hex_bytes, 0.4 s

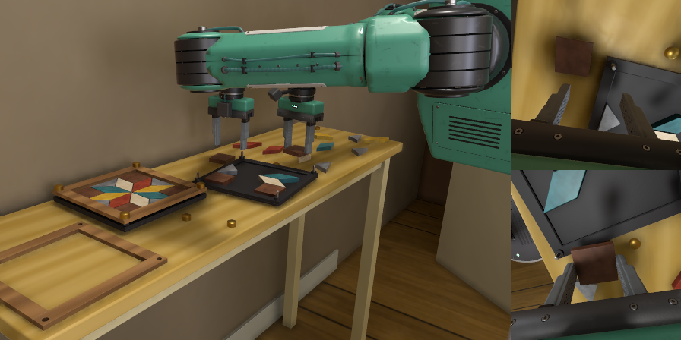R 124 346 1208, 0 100 0, -76 0 65, 53. L -52 352 1239, 0 100 -1, 90 -1 -43, 68. Base. Camera 1280, 1 33 95, 100 -4 0

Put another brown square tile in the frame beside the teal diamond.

A1E6C39017FF7F95CB9BE95A64F87C7FE7FA7EA61F800800800
